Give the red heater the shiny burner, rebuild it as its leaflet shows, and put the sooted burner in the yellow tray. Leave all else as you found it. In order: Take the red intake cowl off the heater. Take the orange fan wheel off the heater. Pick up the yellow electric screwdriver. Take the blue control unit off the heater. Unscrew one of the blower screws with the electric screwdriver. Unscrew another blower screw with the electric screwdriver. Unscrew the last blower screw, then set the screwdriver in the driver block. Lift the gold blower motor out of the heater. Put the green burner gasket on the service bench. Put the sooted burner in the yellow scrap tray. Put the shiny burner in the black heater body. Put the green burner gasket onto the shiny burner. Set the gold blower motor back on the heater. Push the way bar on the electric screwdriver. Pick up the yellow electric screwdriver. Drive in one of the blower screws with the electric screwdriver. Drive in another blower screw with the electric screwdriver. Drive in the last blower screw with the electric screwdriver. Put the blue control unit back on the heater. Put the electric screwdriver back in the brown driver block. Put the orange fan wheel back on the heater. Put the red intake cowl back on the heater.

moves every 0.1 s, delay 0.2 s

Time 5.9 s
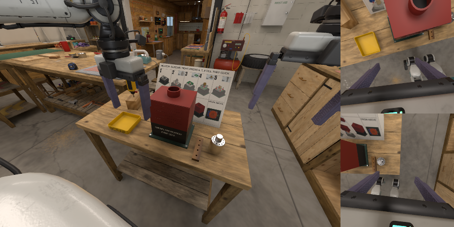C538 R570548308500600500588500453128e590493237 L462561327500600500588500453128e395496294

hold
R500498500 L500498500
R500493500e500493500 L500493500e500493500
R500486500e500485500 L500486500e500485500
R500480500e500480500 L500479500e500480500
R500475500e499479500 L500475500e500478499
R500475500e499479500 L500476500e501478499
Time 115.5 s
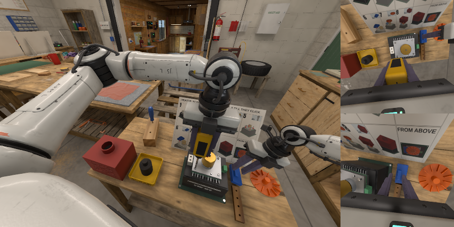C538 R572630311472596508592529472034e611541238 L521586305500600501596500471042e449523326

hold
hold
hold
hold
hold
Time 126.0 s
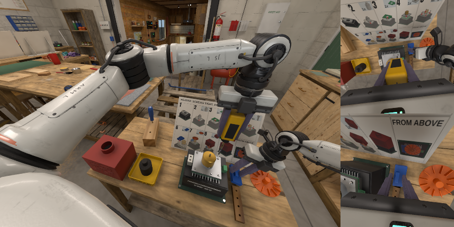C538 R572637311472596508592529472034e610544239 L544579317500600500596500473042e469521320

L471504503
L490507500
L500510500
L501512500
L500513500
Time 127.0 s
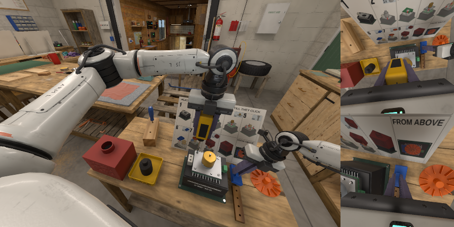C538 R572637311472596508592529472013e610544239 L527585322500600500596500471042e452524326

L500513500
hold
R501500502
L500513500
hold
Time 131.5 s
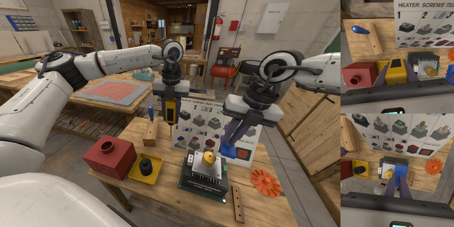C538 R541583313491600503595510471013e589510251 L492586347500600499599500485042e419528324

R463512503499500497500 L460512529500496500500e478508493
R470522502500500498500 L461512528500496501500e481507493
R479532501500500498500 L468510523500497501500e486504494
R487537501499500497500 L477506517501498500500
R493534501499500497500 L489502509
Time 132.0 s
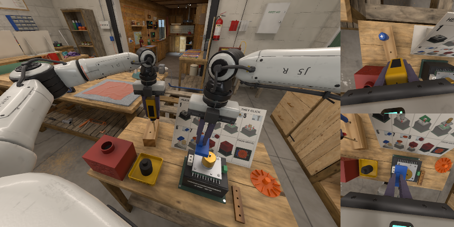C538 R522587315496600501596504471013e576510259 L472592361500600499600500492042e409532321

R498526500
R500514499 L501499499500500501500
hold
R500500500
hold
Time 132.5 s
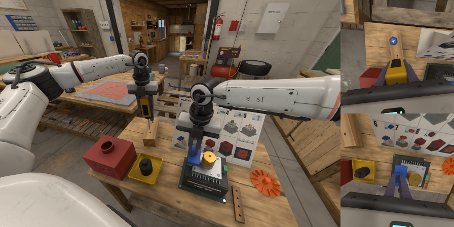C538 R519603315500600500596500471013e570517263 L466594366500600500600500494042e407532320

hold
hold
R500499499
R499499498
hold
hold
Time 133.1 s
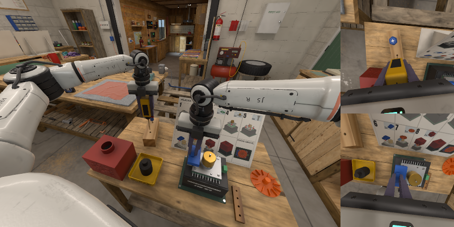C538 R519603315500600500596500471013e571517263 L466594366500600500600500494042e407532320

hold
R500504500 L500505500
R500508500 L500511500
R500509500 L499514500
R500509500 L500514500
R501509500e498501501 L500518499
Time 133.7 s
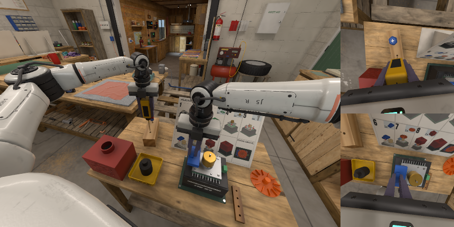C538 R518605315500600500596500471013e570518264 L466598366500600500600500494042e407534320

R500510500 L500522500
R500512500500500499500 L500525500
R500514500 L500526501
L500521501
L500513501
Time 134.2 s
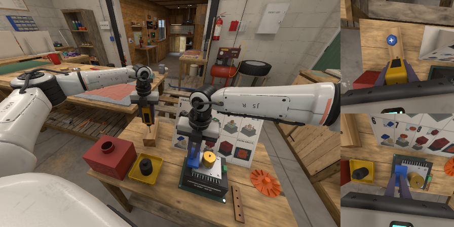C538 R518608315500600500596500471013e569519265 L466610366500600500600500494042e407538321

L500506501
hold
hold
hold
hold
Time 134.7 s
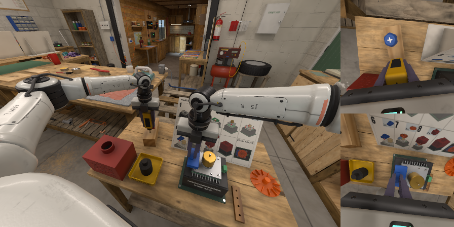C538 R518608315500600500596500471013e570519265 L466615366500600500600500494042e407540321

hold
L501499502
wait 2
L500500501
hold
L500501501500500500534
R500504499
R500499499
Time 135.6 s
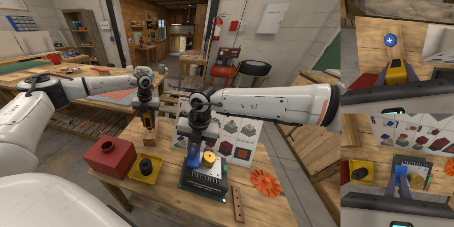C538 R518608315500600500596500471013e570519265 L466615367500600500600500494042e407540321

R500497499
hold
hold
hold
hold
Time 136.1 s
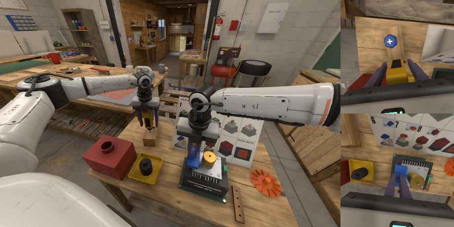C538 R518608315500600500596500471013e570519264 L466615366500600500600500494076e407540320

L500498500
L500487499
L500474499
L500462499
L500453500
L500451500e502481499
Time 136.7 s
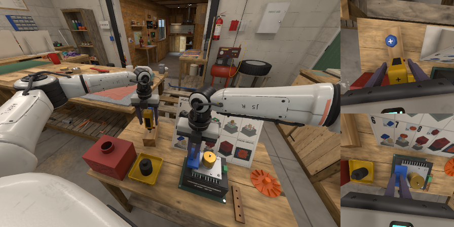C538 R518608315500600500596500471013e570519264 L466609366500600500600500494076e407538320

L499455499500500500504
L496465496500501500500
L491477491500502500500
L482489483500503500500
L475499476500504500500
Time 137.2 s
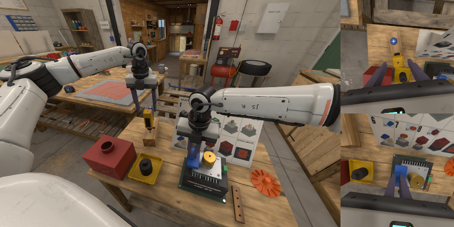C538 R518608315500600500596500471013e570519264 L465585366500600500600500493076e407530319

L469509471499505500500
L466516468499505500500
L466520467499505500500
L466522468499505501500
L466523468500506501500
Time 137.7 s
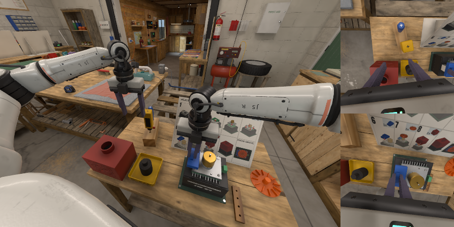C538 R518608315500600500596500471013e570519264 L451586353500600501599500485080e391533309

L466523468500506500500
L467523468499505500500
L468522469499505500500
L474517475499504500500
L482512482499503500500e491508475
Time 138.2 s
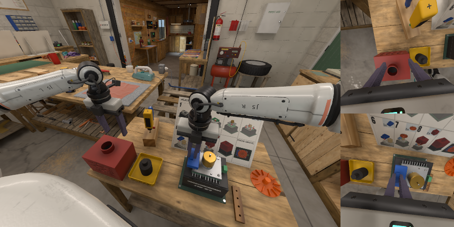C538 R518608315500600500596500471013e570519264 L433599335500600501597500475080e373540289

L491506491
hold
hold
hold
hold
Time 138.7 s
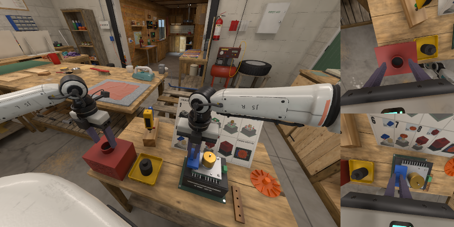C538 R518608315500600500596500471013e570519264 L424605327501600500595500470080e368544277

hold
L499500499
L499500498
hold
hold
hold
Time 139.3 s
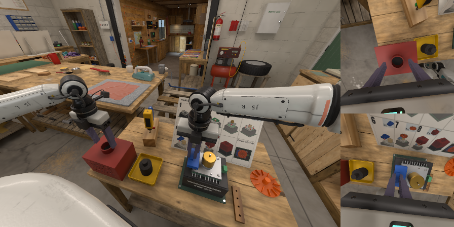C538 R518608315500600500596500471013e570519264 L424605327500600500596500470080e368544277

R500498500500500500521
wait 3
R500498499
R500500499
R500493500
R501480500500501500500
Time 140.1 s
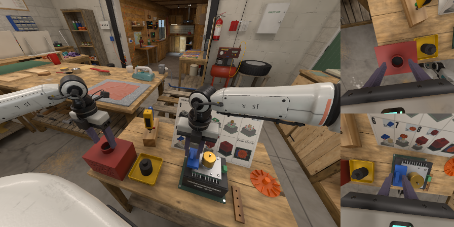C538 R518607315500600500596500471034e570519264 L424605327500600500596500470080e368544278

R504470499500503500504
R510466498499505500500
R518471497499505500500
R527481497500505500500
R536493495500506500500
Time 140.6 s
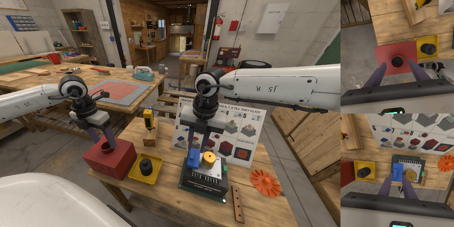C538 R523593314500600500594500465037e573512260 L424605327500600500596500470080e368544277

R545504494500507500500e530498483
R549513494500507500500e530502483
R549520494499507500500e529507484
R548525493499507500500
R546527493500507500500
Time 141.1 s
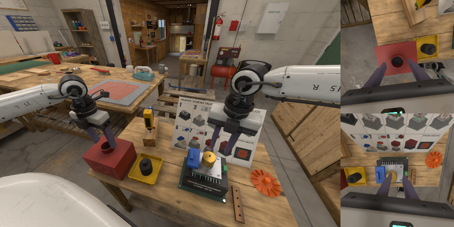C538 R544594312500600500589500455038e586510253 L424605327500600500596500470080e368544277

R545528494500507499500
R545529494500508499500
R545529495500508500500
R545530494500507500500
R544530494500507499500e514513488
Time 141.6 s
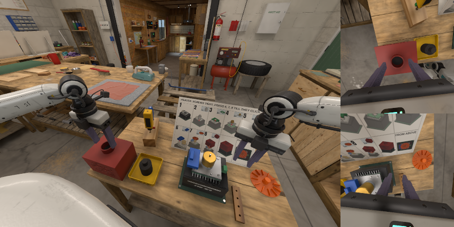C538 R572611308500600500581500441038e603520243 L424605327500600500596500470080e368544277

R544530494500507499500
R544529495500507500500
R544529495500508500500
R539526495501507499500
R530520496501505499500
